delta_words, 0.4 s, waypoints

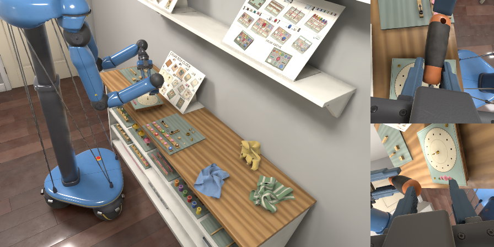R -128 856 1412, -21 69 70, 22 73 -65, 52. L -166 855 1522, 22 77 -60, -94 0 -34, 29. Base. Camera 1862, 6 61 79, 100 -10 0

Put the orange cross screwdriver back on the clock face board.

R left 6 down 22 away 11 tipnear 1 ccw 1 open 4 L right 4 up 4 near 10 tipnear 2 cw 1 tipright 1 close 29 B500500500
